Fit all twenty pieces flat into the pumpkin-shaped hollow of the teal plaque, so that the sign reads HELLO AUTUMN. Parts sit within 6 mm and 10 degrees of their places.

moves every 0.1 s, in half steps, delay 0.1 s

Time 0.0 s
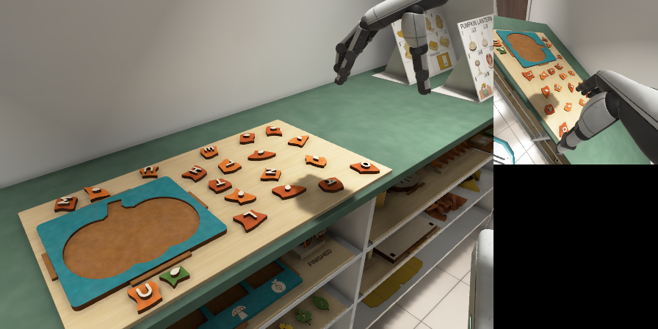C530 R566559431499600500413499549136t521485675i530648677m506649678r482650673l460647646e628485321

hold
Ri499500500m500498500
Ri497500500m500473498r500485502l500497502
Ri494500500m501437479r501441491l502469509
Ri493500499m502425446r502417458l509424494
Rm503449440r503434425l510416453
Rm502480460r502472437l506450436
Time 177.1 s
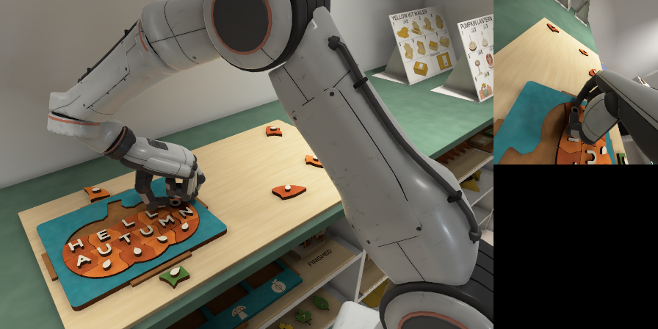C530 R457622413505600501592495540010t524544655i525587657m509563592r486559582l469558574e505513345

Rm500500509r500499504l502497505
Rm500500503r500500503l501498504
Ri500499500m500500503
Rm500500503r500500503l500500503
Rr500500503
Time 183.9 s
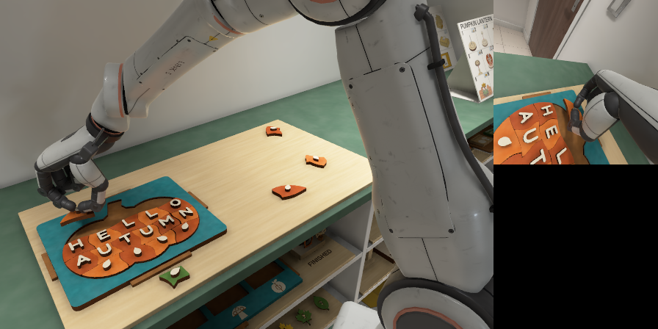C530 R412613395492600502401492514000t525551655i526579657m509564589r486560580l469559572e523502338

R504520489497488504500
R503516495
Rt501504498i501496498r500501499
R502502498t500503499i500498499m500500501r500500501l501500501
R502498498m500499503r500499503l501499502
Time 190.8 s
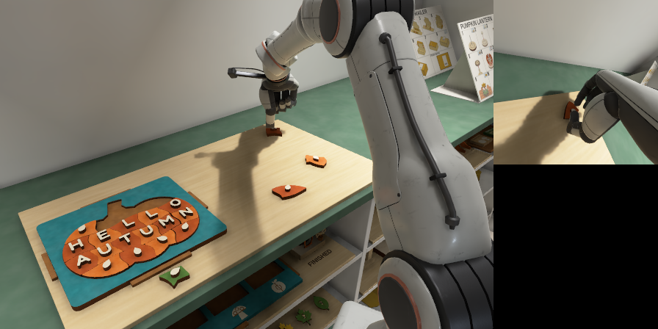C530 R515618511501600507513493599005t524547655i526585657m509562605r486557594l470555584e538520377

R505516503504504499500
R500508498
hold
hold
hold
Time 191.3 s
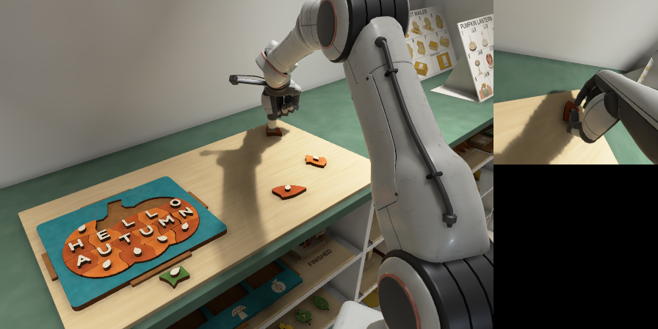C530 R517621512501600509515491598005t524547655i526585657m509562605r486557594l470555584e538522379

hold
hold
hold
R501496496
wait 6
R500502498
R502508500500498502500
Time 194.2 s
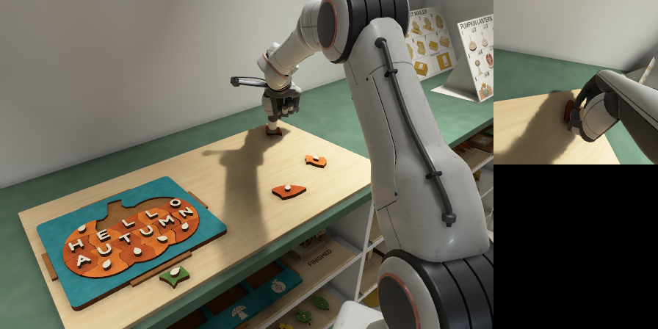C530 R517622513500600509515491599000t524551655i526579657m509562599r486557588l470557579e538522379

R480448478494486499500m500500496r500501496l500501497
R465458464486474499500
R447472450477464501500m500500496r499501496l500501497
R435488440469458500500
R423496427470450498500m500501497r499501497l500501498
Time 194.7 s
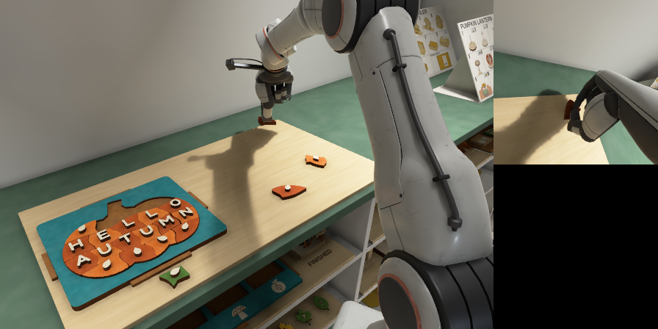C530 R507611503501600497493503600000t524551655i526579657m509562592r486559582l469559574e538518375

R410500412482442498500
R404498401494438501500m500502498r500502499
R405498395502436502500
R408500393505436507500
R412500394508438512500
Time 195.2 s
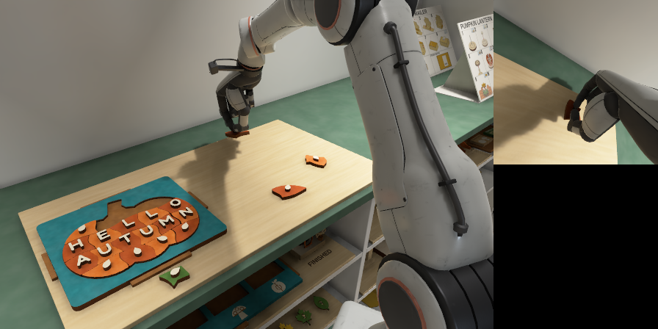C530 R486611481508599490447512584000t525551655i526579657m509564589r486560580l469559573e535513367

R416500393509440516500
R419500396510442518500
R421502396508440520500
R419502396503438517500
R419500396498438512500
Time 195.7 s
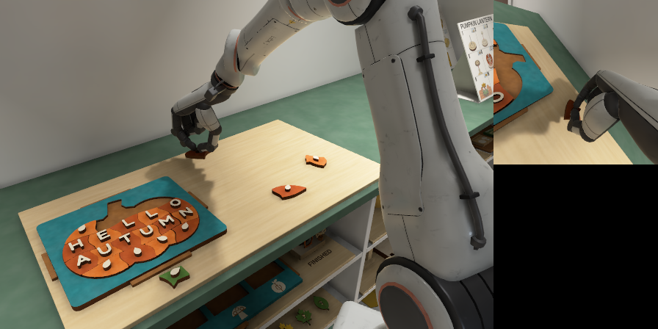C530 R462611454498600504409496542000t525551655i526579657m509564589r486560580l469559573e534506355

R416500393496436507500
R416502393495436503500
R415500389496434501500
R418504391496436501500
R420508392496436501500
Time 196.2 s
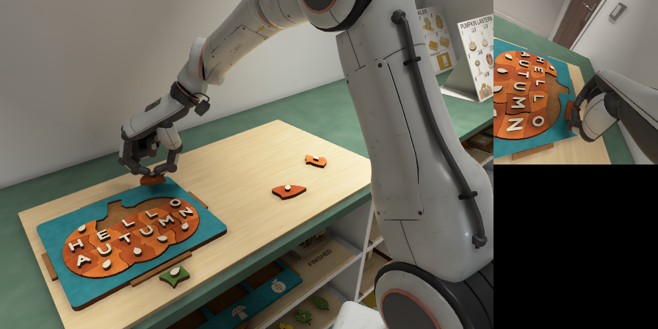C530 R439611425492600501402492484000t524551655i526579657m509564589r486560580l469559573e527507355

R428516404496442501500
R444522423496454501500
R465524450496470501500
R485520474496486501500
R496514491
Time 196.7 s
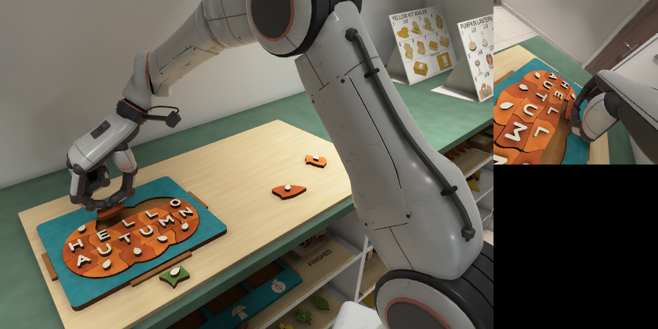C530 R422616402493600496420492440000t525551655i526579657m509564589r486560580l469559573e514515358

hold
hold
hold
R502498498
hold
R502498498500498500500
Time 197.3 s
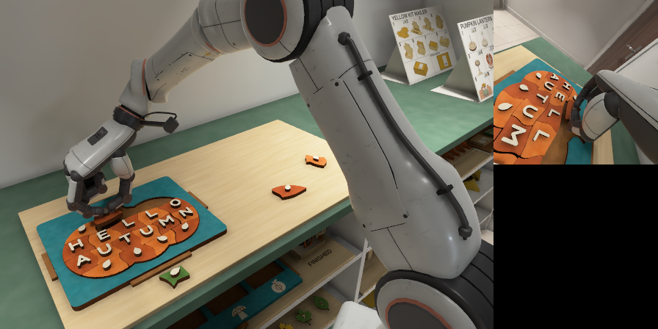C530 R421617401493600495420491440000t525551655i526579657m509564589r486560580l469559573e513515358

R504498501
hold
hold
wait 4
R500502498
R503504496500498500500
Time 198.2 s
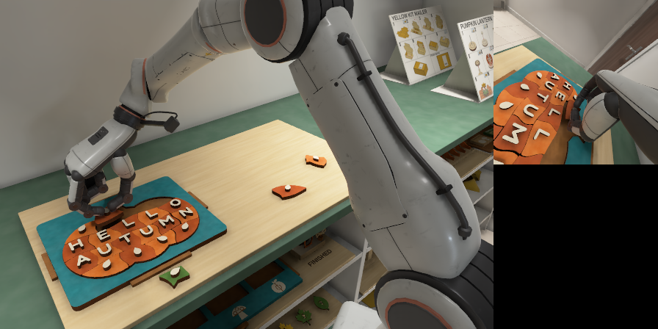C530 R422617401493600495421491439000t525551655i526579657m509564589r486560580l469559573e513515358

R503508496
R502508498
R502510498
R502510498502500502500
R500508498
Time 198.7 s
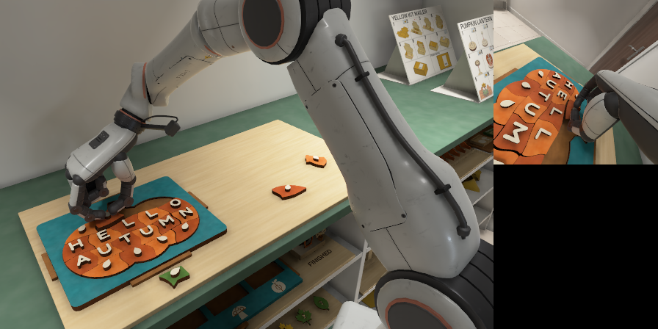C530 R422620401493600494422491439000t525551655i526579657m509564589r486560580l469559573e513516359

R499504496500502500500
R499502494
R501502496500502500500
R502500498
hold
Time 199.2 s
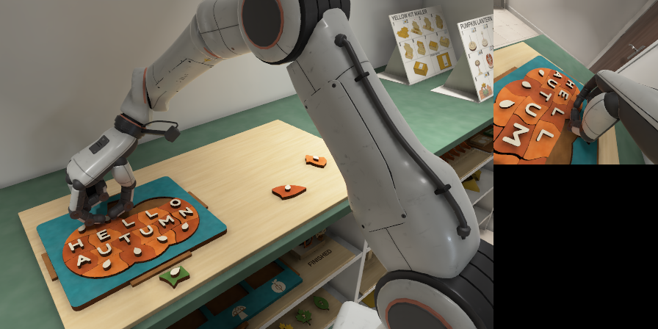C530 R421622400492600495421491440000t525551655i526579657m509564589r486560580l469559573e513516359

hold
Rt500503499i500497499
Rt500499500i500499500
Ri500501500
Rt500498500i500502500
Rt500497500i500503500
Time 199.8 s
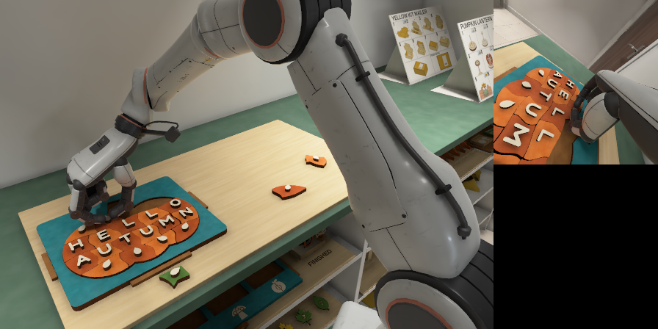C530 R422622400492600495421491440000t524550655i526580657m509564589r486560580l469559573e513516359

Ri499505500m500499504r500499502l500499502
Rt500501500m500499508r500498506l500500504
Rt500501500i500502500m500499508r500499505l500498504
Rm500499506r500498509l501497508
Rm499500503
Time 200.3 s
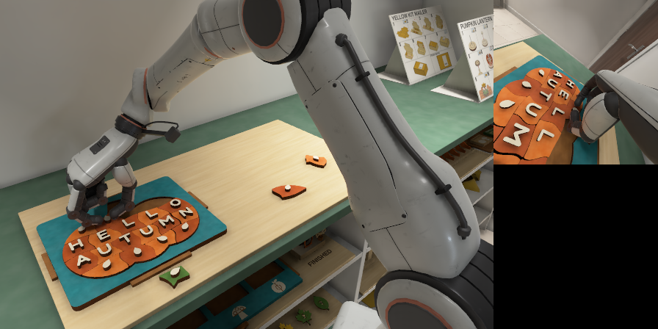C530 R422622400492600495421491440003t524549655i525584657m509563597r486559585l469558577e513516359

Rm499500503r500499506l501499505
Rm500500503r500500503
Rm500500503l501500502
R500492500t500498500i499501499m500500503
R500484500m500500503
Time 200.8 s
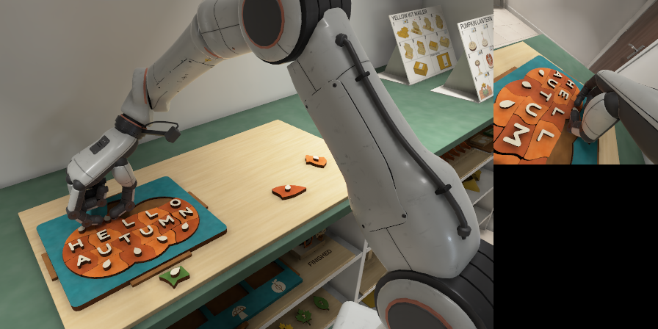C530 R422621400492600495421491440003t524549655i525585657m509562602r486557593l470556585e513516359

R506472501t500499500m500500503
R515462505
R536462515500502500500
R565470532500504500500m500500501
R591480545500506500500
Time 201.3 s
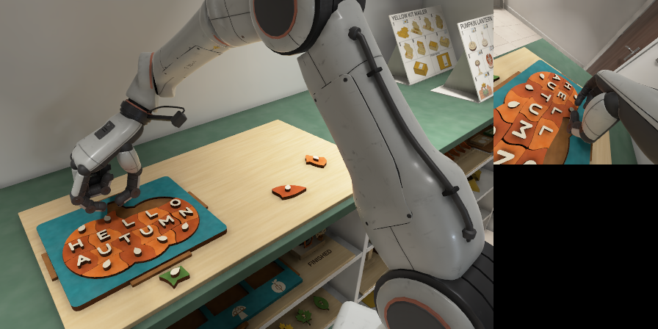C530 R427614403492600495420491440005t524548655i525586657m509562605r486557594l470556585e516513357

R607490555498506500500
R617498559498506498500
R616500561498506498500
R616500561498506498500
R619500559498506498500
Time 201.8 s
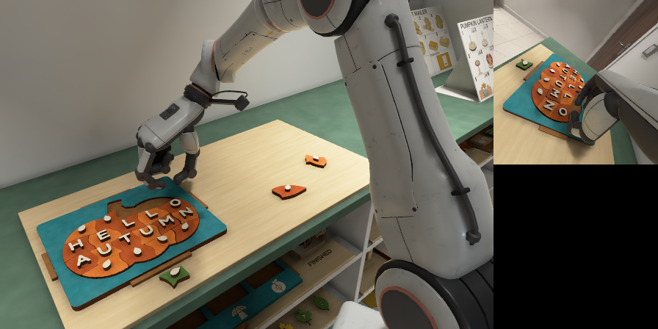C530 R456612419491599495417490446005t524548655i525586657m509562605r486557594l470556585e529509359

R619500559500506498500
R619500559501506496500
R618500561499506496500
R616500561498506498500
R618502561500508498500
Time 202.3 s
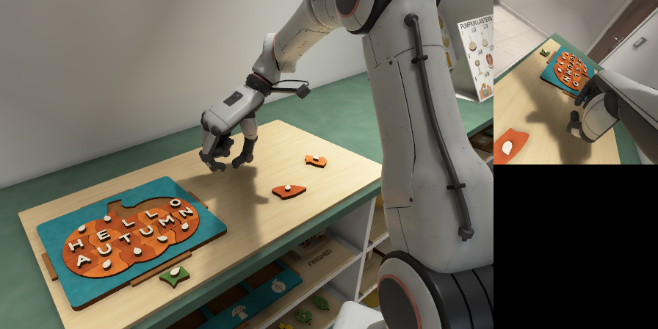C530 R491612437490599496413489451005t524548655i525586657m509562605r486557594l470556585e542511367

R617502559501508496500
R617500559499506496500
R618500561498506498500
R618504561500506498500
R614512560501506496500
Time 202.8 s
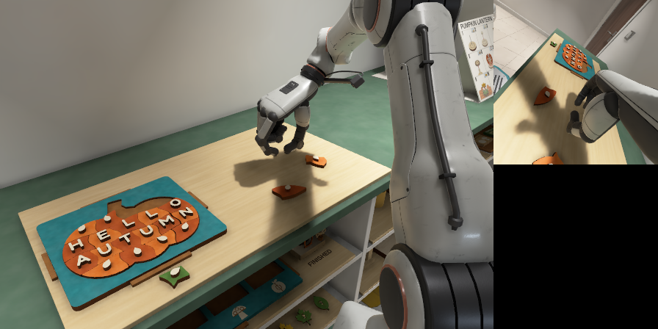C530 R523612454490599496410489457005t524548655i525586657m509562605r486557594l470556585e554519377

R600522551501506496500
R578532538500504498500
R548532524500502498500
R522528513
R505516503
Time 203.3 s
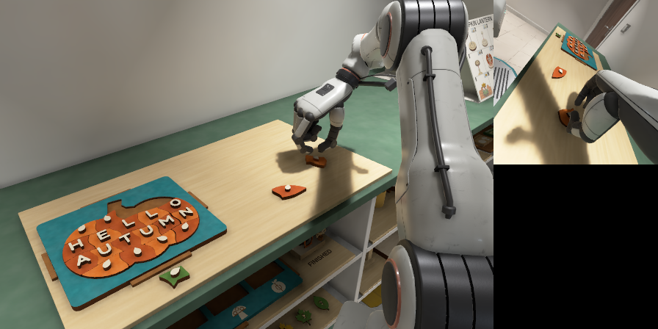C530 R541619463490599496409489461005t524548655i525586657m509562605r486557594l470556585e562530385

hold
R500500498
hold
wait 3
R496498499
hold
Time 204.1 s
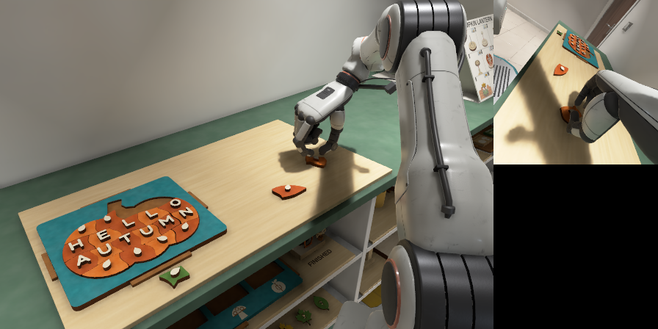C530 R541620464491600496409490460005t524548655i525586657m509562605r486557594l470556585e562530386

hold
hold
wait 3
R502506498
R504512499
R504512499
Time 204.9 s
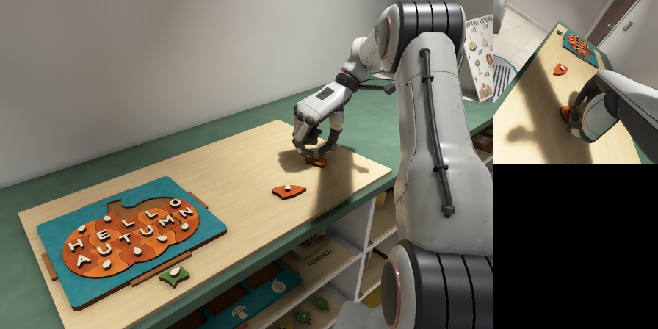C530 R542622464491600496409490460005t524548655i525586657m509562605r486557594l470556585e562530386

R502508498
R500504498
hold
hold
Rt500503500i500497500
Rt500505500i501495500
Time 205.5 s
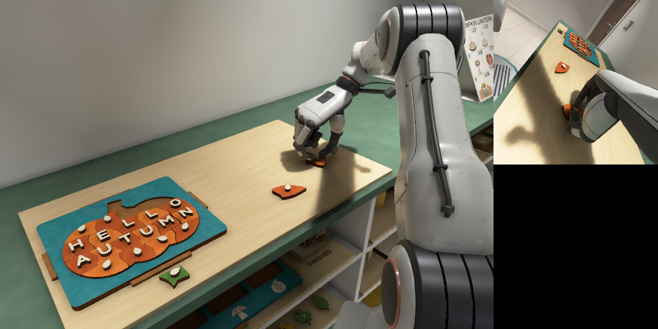C530 R542623464491600496409490460004t524549655i525585657m509562605r486557594l470556585e562531386

Ri501495500
Rt500503500i501495500
Rt500503500i500495500
Rt500499500i500499500
Rt500501498i500498498m500500499r500500499l500500499
Rt501503498i501496497m500500496r500500496l500500496
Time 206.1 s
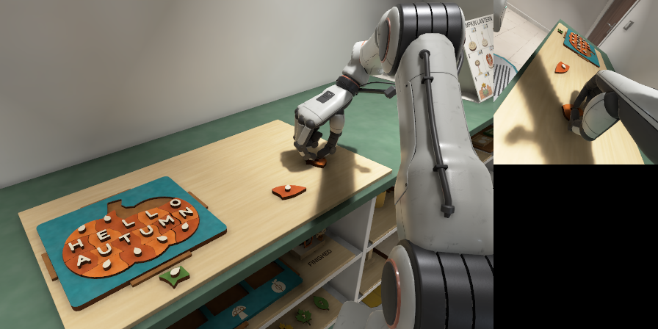C530 R542623464491600496409490460000t524552655i526580657m509562605r486557593l470556585e562531386

R498496498t501505497i501495497m500499495l501500496
R498486498m500500495r500500496l501501496
R498474498500502500500t501506497i501494497m500500495r500500496l501501496
R493458494500506500500m500500496r500500496
R480450488500512500500m500500496r500501496l500501497
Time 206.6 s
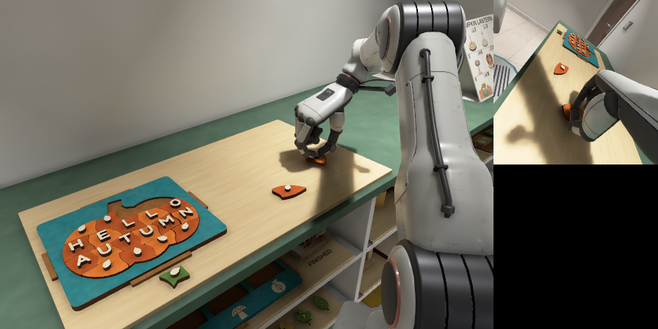C530 R541620464491600496408490461000t525552654i526580657m509562598r486557587l470557578e562528385

R451456478502524500500m500500496r500501496l500501497
R423468466502538500500m500500496r500501496l500501497
R403480456500550500500m500500496r499501497l500501497
R394492452502558500500
R386498450502562500500m500502498r499502498l500501498
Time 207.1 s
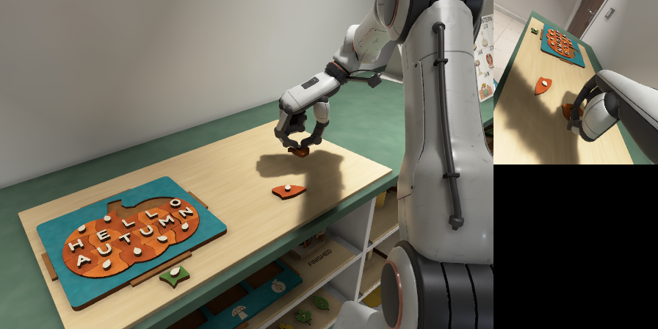C530 R523611456491600499401491494000t525552654i526580657m509562591r486558581l469558573e554510365

R386498448502562498500
R394498452501558494500
R410498459499550487500t500506498m500501499r500502499
R427498469497542485500
R436498473495534485500
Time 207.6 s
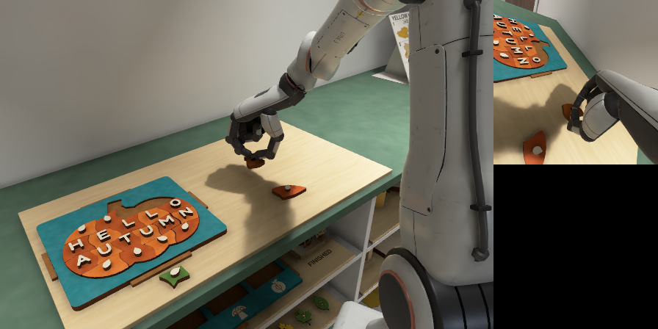C530 R496611444499600499411500545000t525552655i526580657m509564589r486561579l469559572e546499343

R442496476495532487500
R443496478494530489500
R444496476496530491500
R444496476497532495500
R444498474498534498500
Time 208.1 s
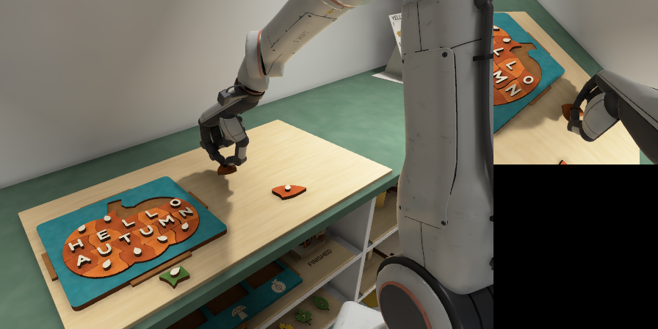C530 R481611438509599491429513569000t525552655i526580657m509564589r486561579l469559572e541498338

R444498472500534500500
R445498470500534500500
R447498471500534500500
R447498471502534500500
R445498470504534503500
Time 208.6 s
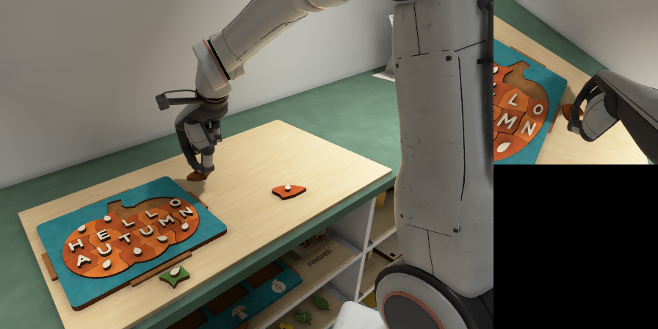C530 R466611430507599488454514588000t525552655i526580657m509564589r486561579l469559572e536498335

R445498468505534503500
R446500466510534502500
R446498464514534503500
R448498465518534504500
R443502462522536502500
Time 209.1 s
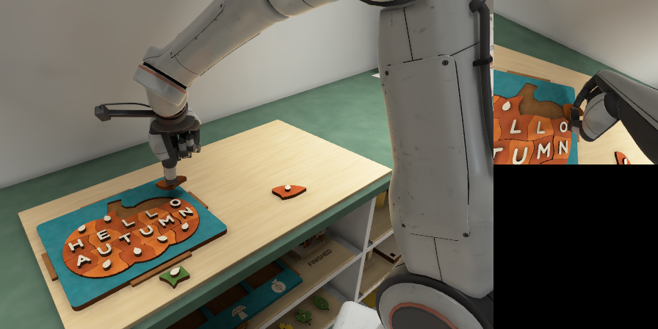C530 R450611421501600495484505599000t525552655i526580657m509564589r486561579l469559572e530498332

R432508455524542501500
R430514455518542502500
R437522460510538500500
R458524475502528498500
R480520488
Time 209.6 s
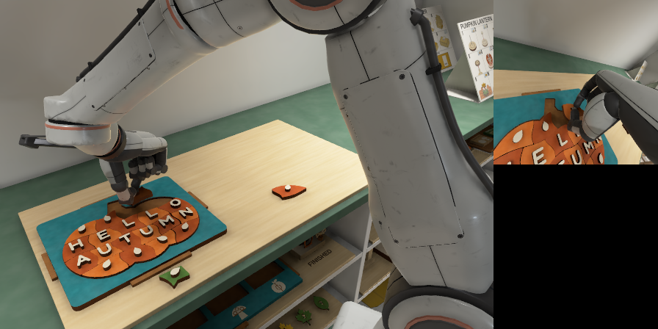C530 R434614412501599510518490598000t525552655i526580657m509564589r486561579l469559572e515504333

R496510497498504502500
hold
R502500500
hold
hold
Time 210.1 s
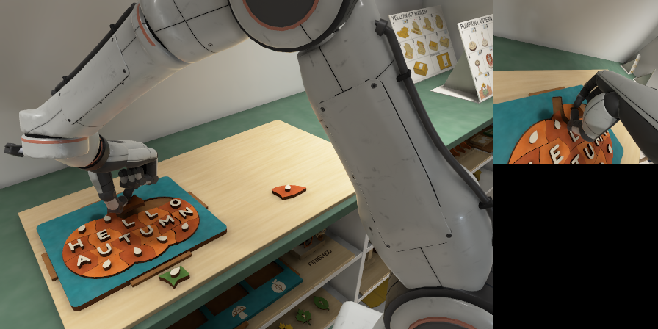C530 R432617410502600510524490597000t525552655i526580657m509564589r486561579l469559572e511506334

hold
hold
R504498501
R506498501
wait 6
R502500500498498500500
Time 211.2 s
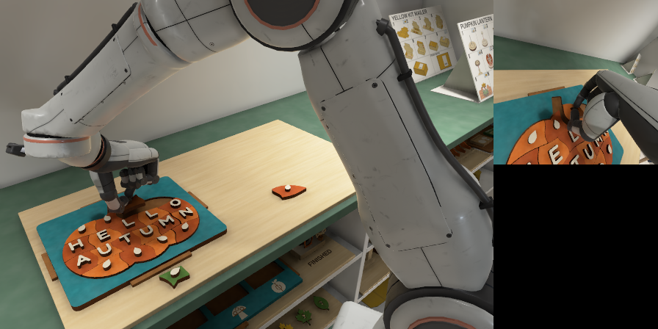C530 R432617410502600509524490597000t525552655i526580657m509564589r486561579l469559572e511506334

R502504500492496500500
R502506498487494503500
R504504499487494505500
R504504501491494504500
R502506500
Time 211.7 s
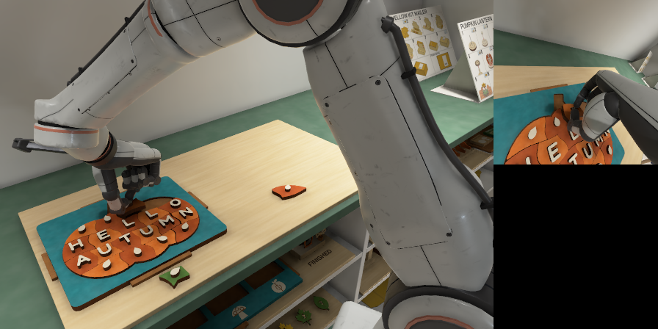C530 R432619410500600500519500598000t525552655i526580657m509564589r486561579l469559572e513505335

R502510500t500507497i501495498
R502510498
R502508498
R501504496
R501502496
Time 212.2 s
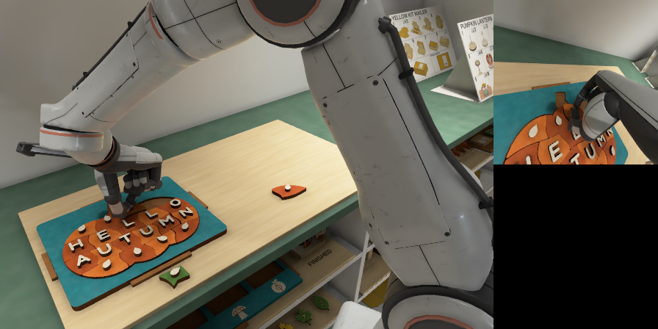C530 R432622409499600500518500598000t524553655i526580657m509564589r486561579l469559572e512506335

R500502498
hold
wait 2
Rt500503498i500497498
Rt501500500i500499500
Rt500499500i500501500
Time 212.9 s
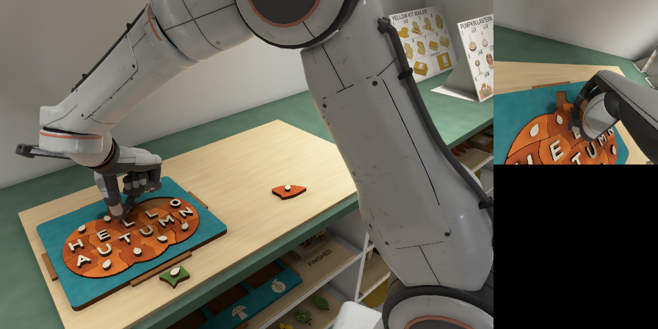C530 R432622409499600500518500598000t524552655i526580657m509564589r486561579l469559572e512506335

R502498498t500498500i500502500
Rt500497500i500503500
Ri500503500m500499504r500499502l500499502
Rm500499508r500495505l501497507
Ri499501500m500499508r500499507l501498505
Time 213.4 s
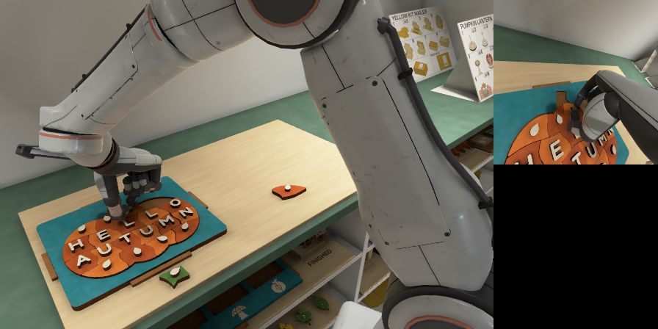C530 R432622409499600500518500598002t524550655i526583657m509564591r486560581l469558573e512506335

Rm500500508r500499505l501497505
Rm500499507l501499506
Rm500498506r500500503
Rm499499504r500500503l500501504
Rr500500503
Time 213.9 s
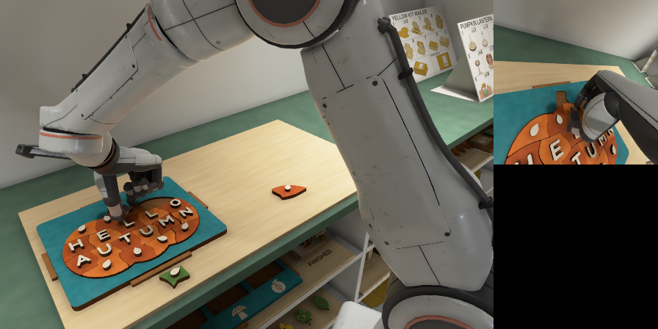C530 R432622409499600500518500598002t524549655i525584657m509561604r486558589l469556583e512506335

R502494500t500499500i500502500r500500503
R502484500r500500503l501500501
R508472502500504500500
R516464503500508500500t500499500r500499502
R537464510500520500500
